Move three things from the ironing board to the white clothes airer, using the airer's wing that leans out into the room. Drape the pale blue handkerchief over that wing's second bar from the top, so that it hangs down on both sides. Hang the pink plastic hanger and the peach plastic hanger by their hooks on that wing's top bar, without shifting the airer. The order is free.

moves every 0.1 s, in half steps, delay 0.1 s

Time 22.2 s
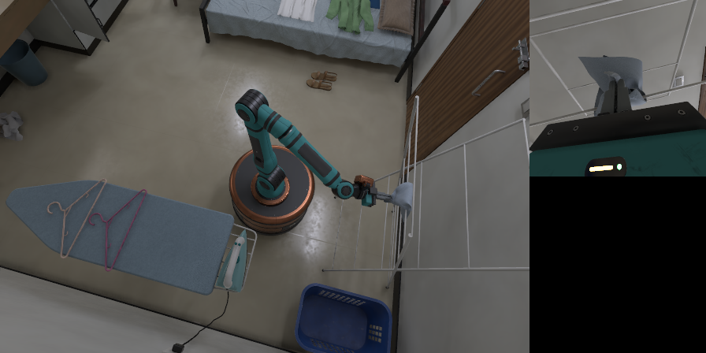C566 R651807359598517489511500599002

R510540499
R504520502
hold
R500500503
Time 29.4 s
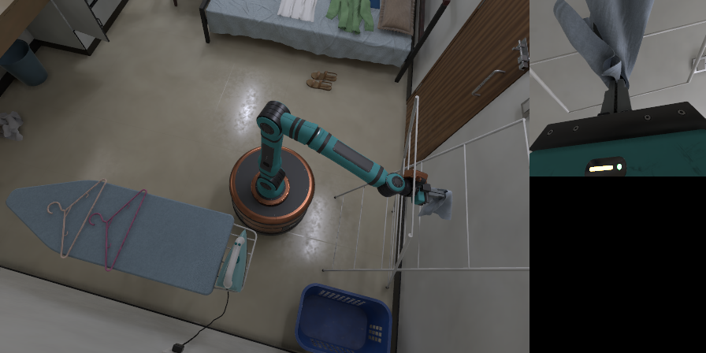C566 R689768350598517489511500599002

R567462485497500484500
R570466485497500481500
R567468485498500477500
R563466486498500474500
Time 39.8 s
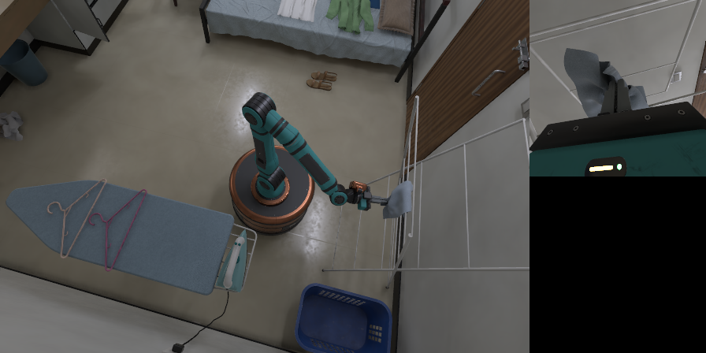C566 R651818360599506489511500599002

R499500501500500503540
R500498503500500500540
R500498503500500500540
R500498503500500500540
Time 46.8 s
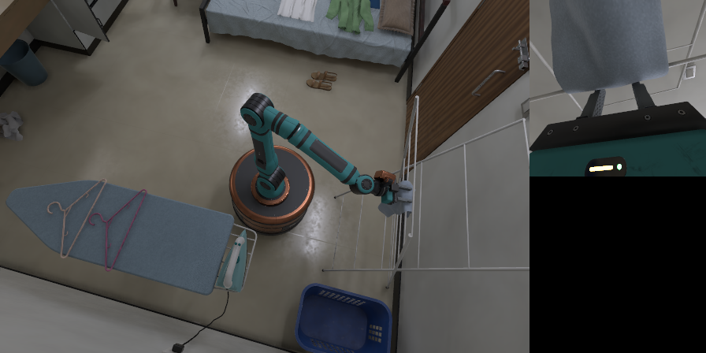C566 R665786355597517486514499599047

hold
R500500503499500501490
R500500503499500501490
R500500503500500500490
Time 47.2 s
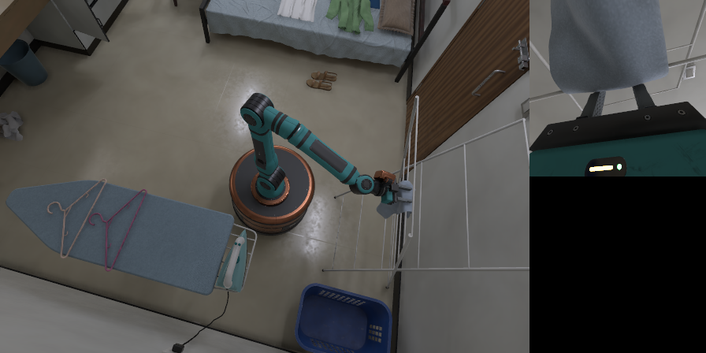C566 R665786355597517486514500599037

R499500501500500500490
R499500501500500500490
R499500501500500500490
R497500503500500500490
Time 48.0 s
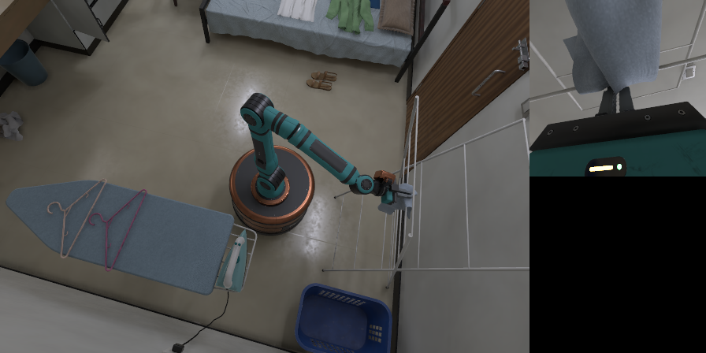C566 R665786355598517486514500599007

hold
hold
hold
hold
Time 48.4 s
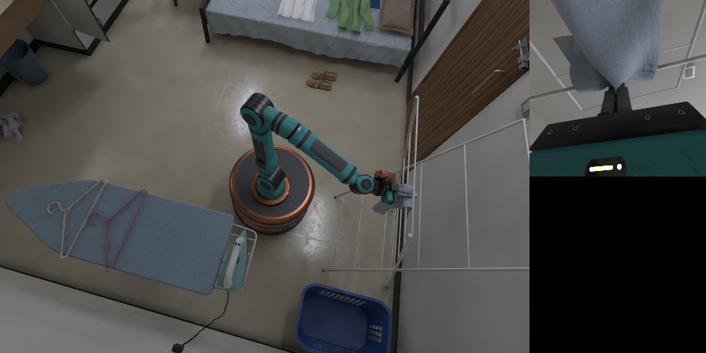C566 R665786355598517486514500599003

hold
R510492499501500504500
R521484497501500507500
R537484493502500511500
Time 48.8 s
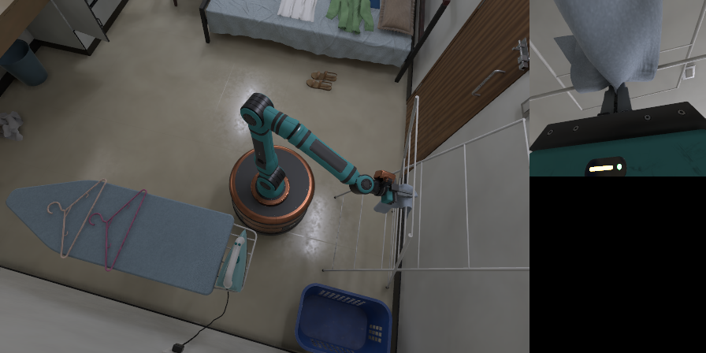C566 R665786355598517486514500599002

R546490491502500514500
R553500490502500514500
R554504488501500516500
R553506490502500514500
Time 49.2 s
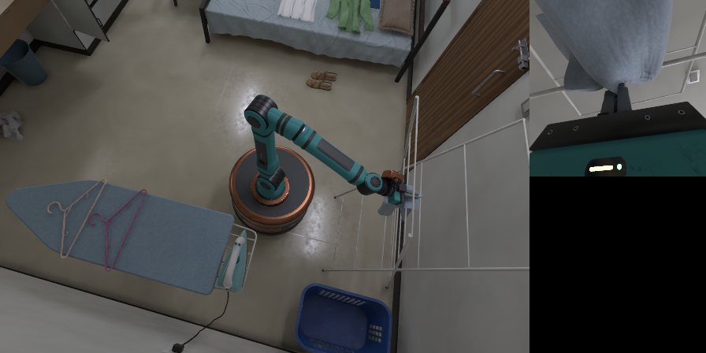C566 R673785353596525486514500599002

R547504490502500514500
R533500494
R517500498500500506540
R504496502499500501540
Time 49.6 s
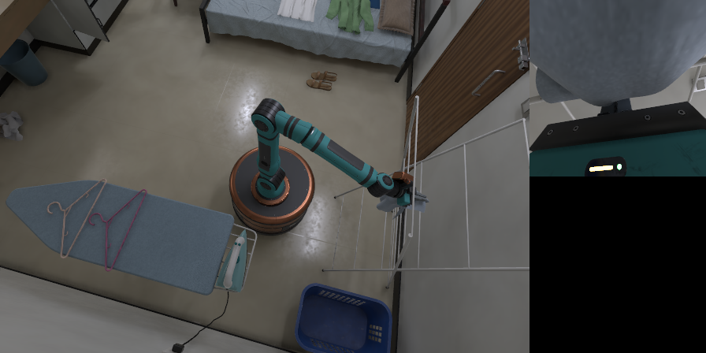C566 R680786351594532487514500599002

R499498501500500500540
hold
hold
hold
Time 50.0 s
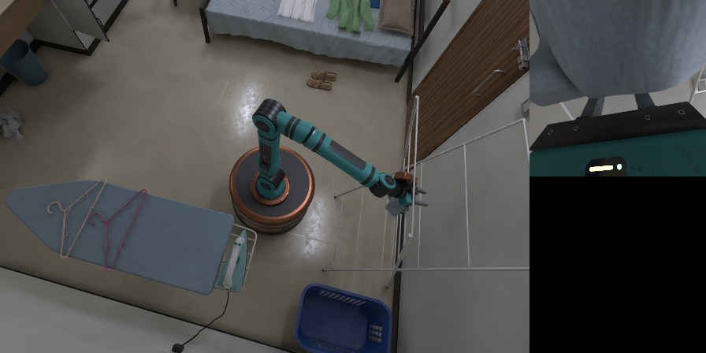C566 R680786351594533487514500599046

R498496504
R491486505499500493500
R483474508498500486500
R470462508497500479500
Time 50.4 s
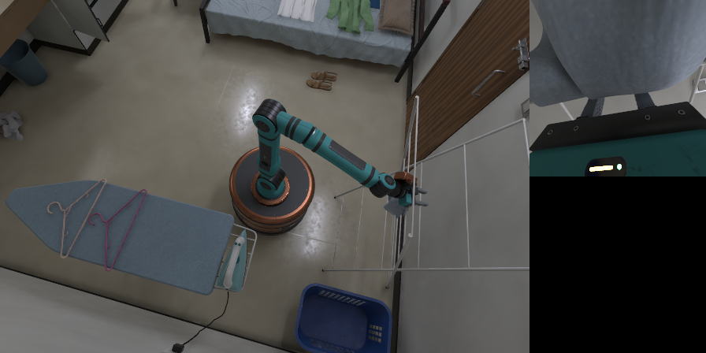C566 R680786351594532487514500599046

R457458512495500477500
R435462518495500480500
R414472524498500486500
R393480527
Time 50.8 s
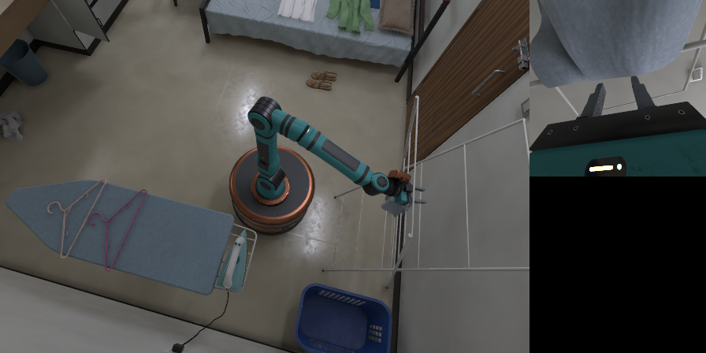C566 R673780353597520486514500599046

R381488527
R373498518500496503500
R371506504500492506500
R369514487499486511500
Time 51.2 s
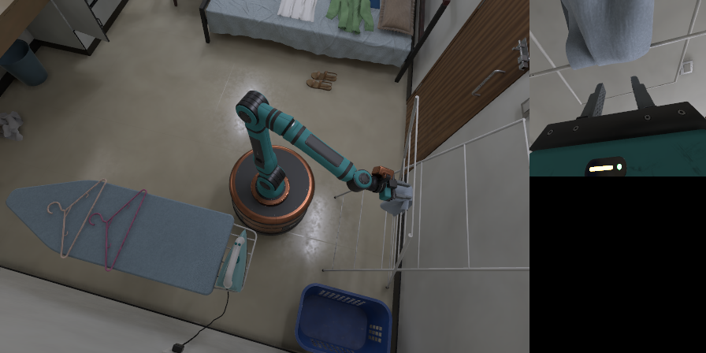C566 R657778357598518487514500599046

R370524470501482516500
R370528456501478518500
R375536446500476521500
R378536440500474521500
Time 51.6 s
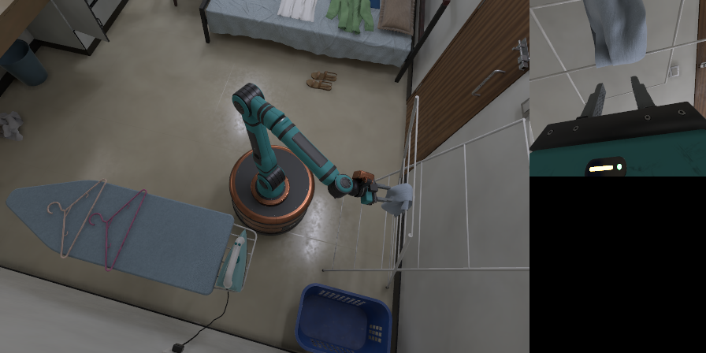C566 R634781352597525497503501600046

R387536441500474521500
R405530449501478518500
R427522461499482514500
R454512477
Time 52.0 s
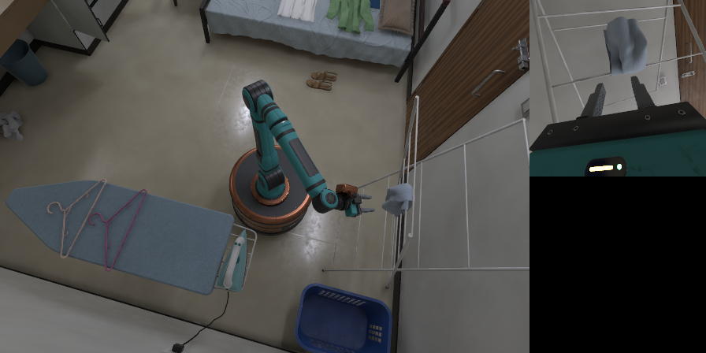C566 R617787343593535509490500599046

hold
hold
hold
hold
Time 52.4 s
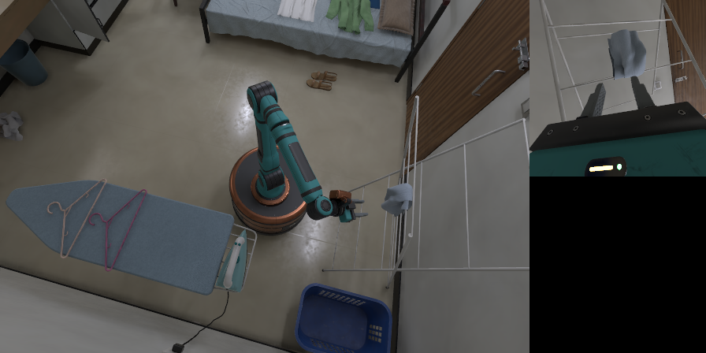C566 R612788341592537513486500599046

hold
hold
R503500500
hold
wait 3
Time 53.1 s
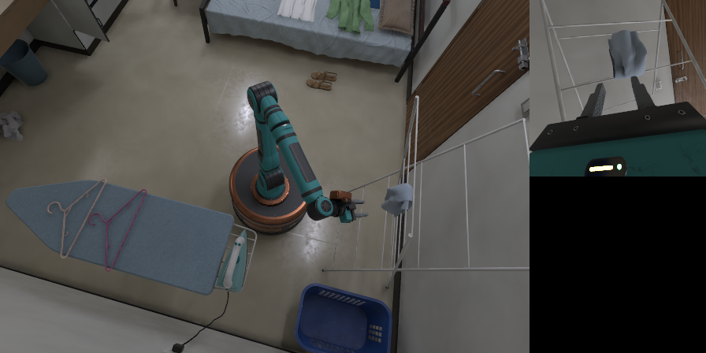C566 R613788341592537513486500599046

R470494497501506501500
R439488493503512503500
R399482487506520503500
R373478483507526505497
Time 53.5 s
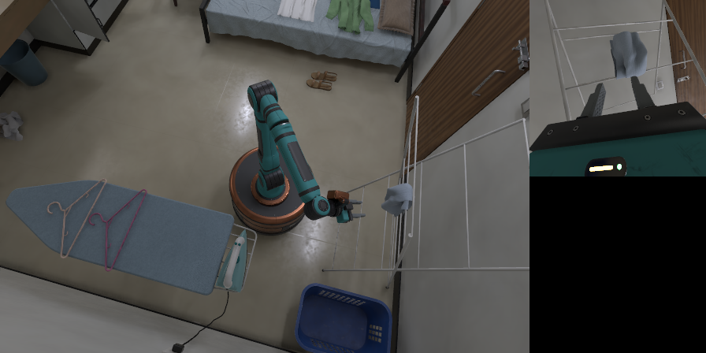C566 R608788340592538510490499599046

R359476479510530505500
R352476477511534506500
R350476477511536506500
R350476477511538509500
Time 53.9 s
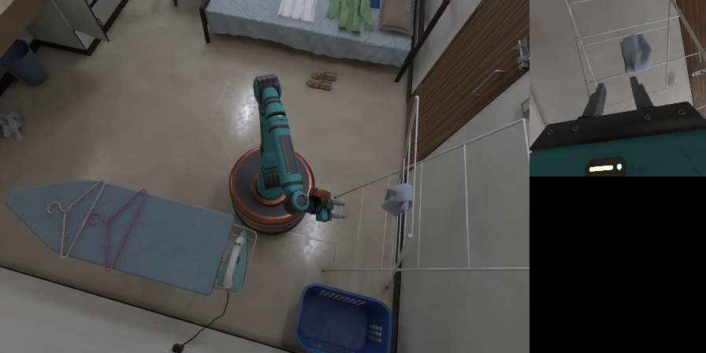C566 R586784336592540497506494600043

R350476477511540509500
R348476479511540509497
R345478478512542508500
R345480481512544508500
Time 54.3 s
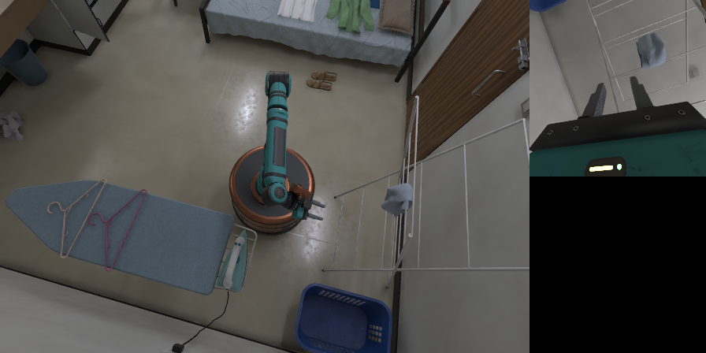C566 R559780333587544479529488595043

R345484484514544509500
R343486488514546509500
R340488491514546509500
R339490495514548509500
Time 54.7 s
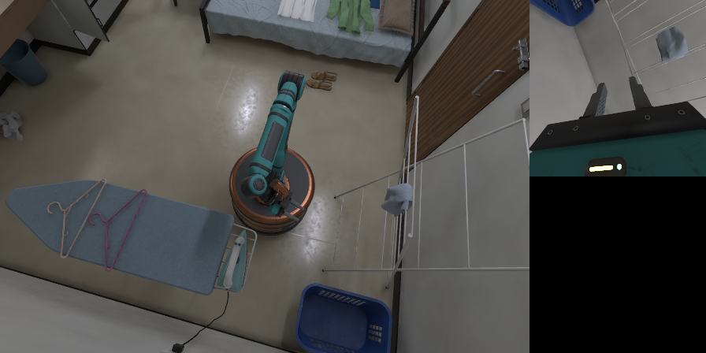C566 R534778330578550462551483584040

R340494499515548511500
R340498502515548511500
R338500506515550511500
R338500509515550511497
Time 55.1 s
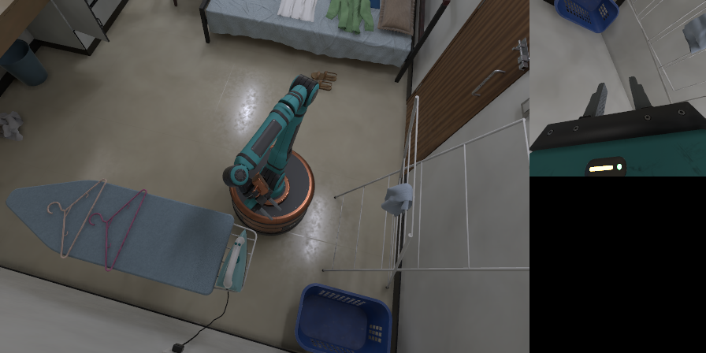C566 R513777330566556450569480569040

R337502513517550509500
R336506516517550509500
R336508519517550509500
R337510523514550509500
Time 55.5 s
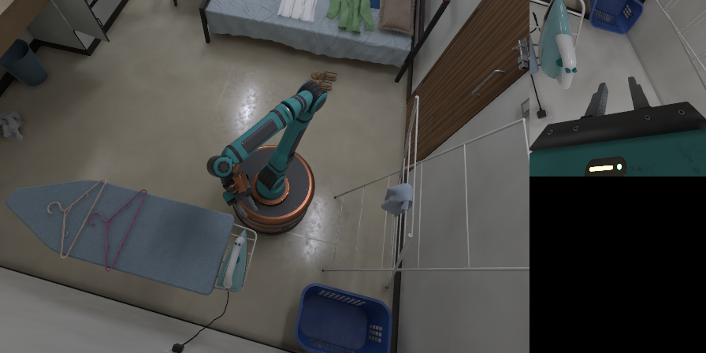C566 R487778332549563440586478546037

R339510525514550509500
R337510529515550511500
R339512531515550511500
R338514533515548511500
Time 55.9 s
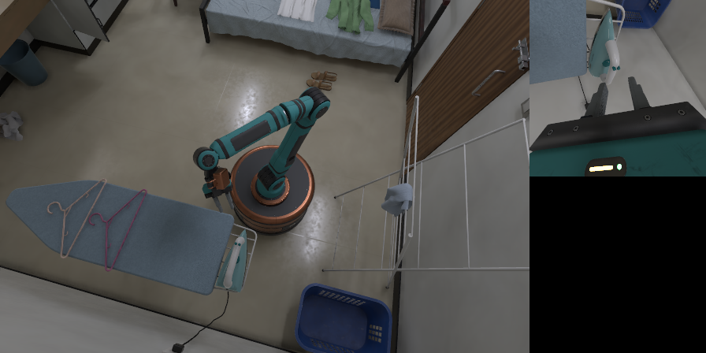C566 R459780337526571434596480517037

R338516536514548509500
R340516538514548509500
R338516539514546509500
R341514539514546509500
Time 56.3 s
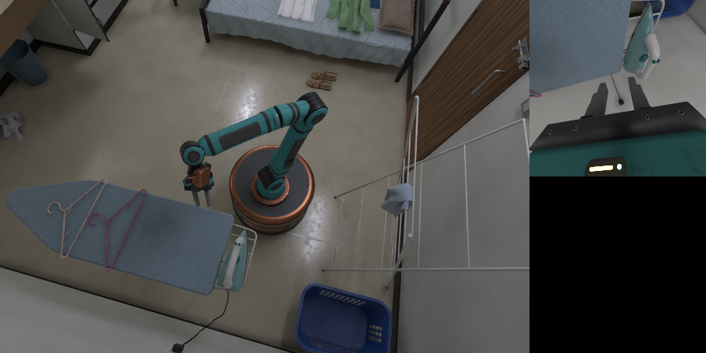C566 R434783342507576435598484491037

R341516539514544509500
R341516539514544509500
R341518539514542509500
R341518539514540509500
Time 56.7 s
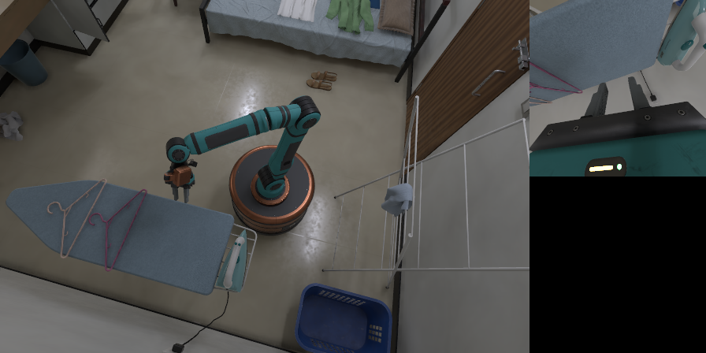C566 R412785347492580441595488470037

R344520539512540508500
R345522538511538509500
R344526536510536508500
R345528535510534508500
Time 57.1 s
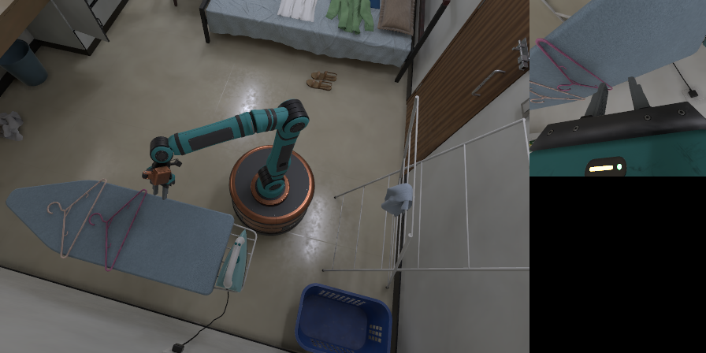C566 R388789353477583449587494451037

R347532531508528506500
R350536528508524506500
R355546521
R359558515
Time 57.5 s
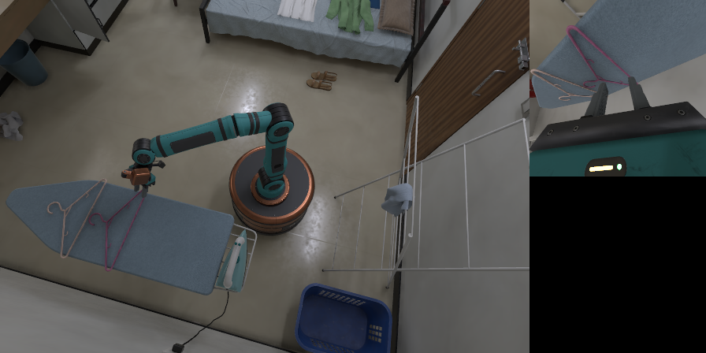C566 R364794358468585457579499438037

R370570505
R383576499
R407570496
R431554495
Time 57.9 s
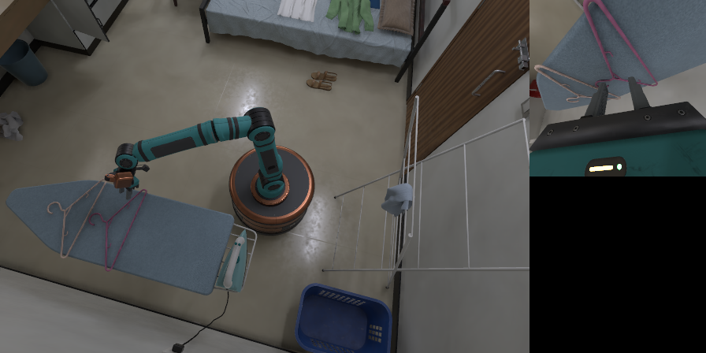C566 R343805359467585459577500437037

R459532497
hold
R496504501
hold
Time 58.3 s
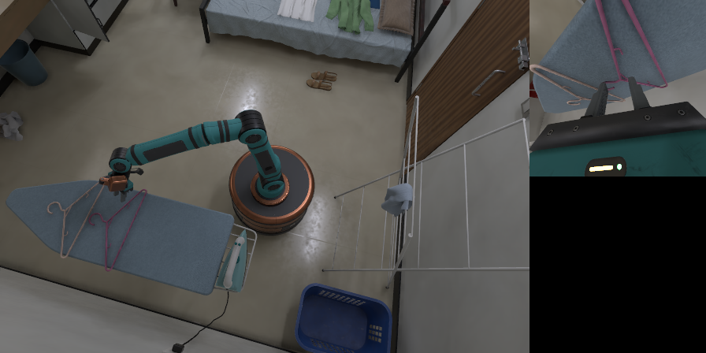C566 R336811358466585459577500437037

hold
R493516490
R483536478
R469560463
R462574456
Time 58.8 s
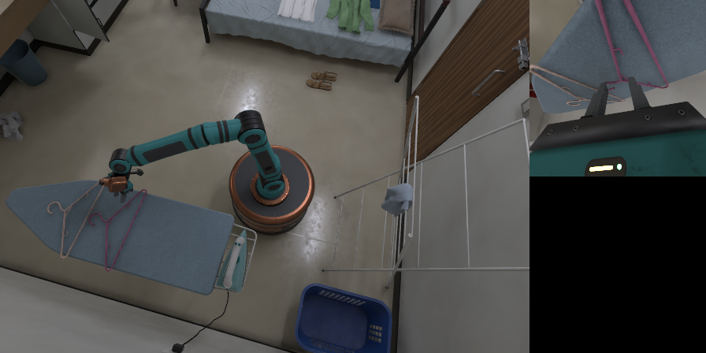C566 R335813357466585459577500436037

R467572457
R473562465
R484548477
R489538485
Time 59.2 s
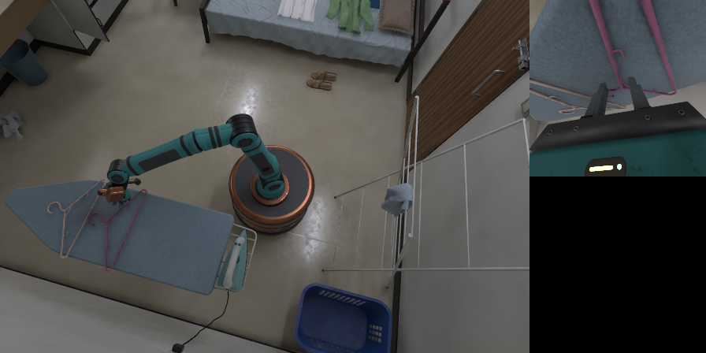C566 R329825351466585459577500436037

R493534493
R496530496
R499522499
R501512499
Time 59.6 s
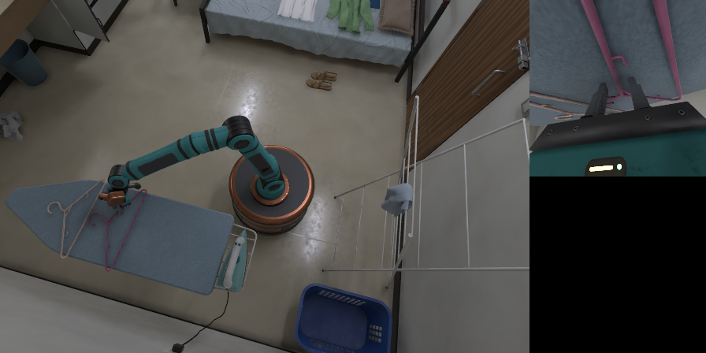C566 R327832348466585459577500436037

hold
hold
R501504501500500500463
hold
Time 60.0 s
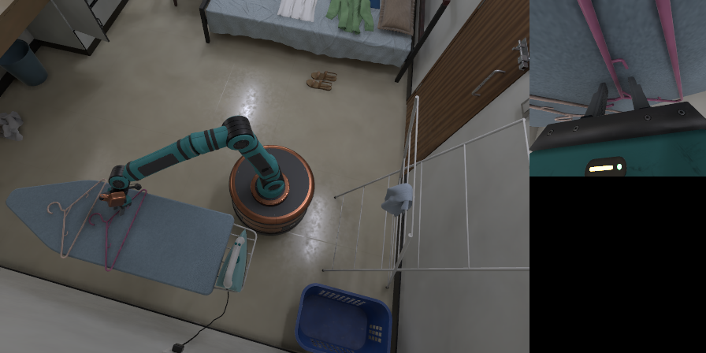C566 R327832348466584459577500436037

hold
hold
R501500501
R503476503
R505446506
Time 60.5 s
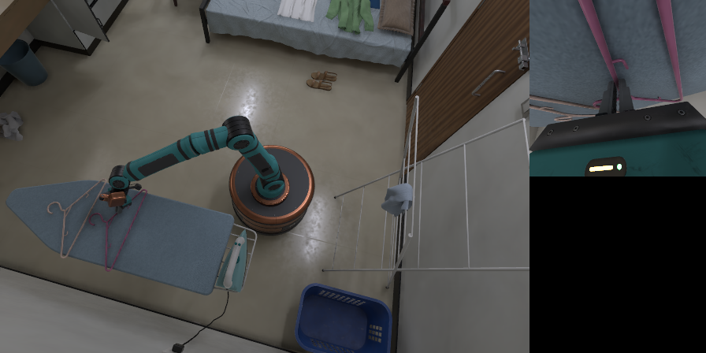C566 R327832348466585459577500436007

R509406510
R512382513
R512386513
R509408510
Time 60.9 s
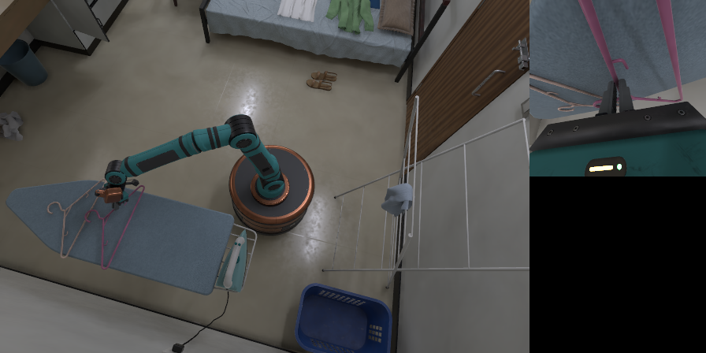C566 R328820350466585459577500436007

R507442507
R506468503
hold
hold
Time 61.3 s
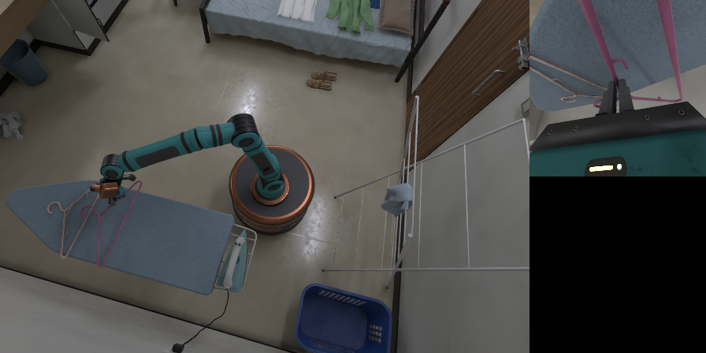C566 R329811350466585459577500436007

hold
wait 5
R528480499
R554464494
R588442490
